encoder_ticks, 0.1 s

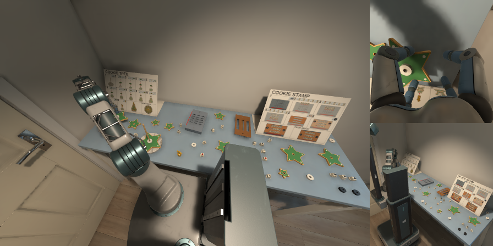R joints 27 10 50 60 0 70 -4, 612 -380 65, 0 0 -100, 84 -55 0, 94, tips 0 -64 157, 49 0 157, 0 49 157, -65 0 157. Torso joints 575. Base. Head -78 50. Camera -43 87 703, 13 -63 -77, -98 -21 0
2353,2163,2612,2733,2052,2845,2001,94,0,-64,157,49,0,157,0,49,157,-65,0,157,575,0,0,2048,1162,2616

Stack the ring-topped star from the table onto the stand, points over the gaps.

2340,2191,2540,2743,2053,2908,2131,80,0,-53,156,49,0,157,0,49,157,-48,-1,156,575,0,0,2048,1162,2616
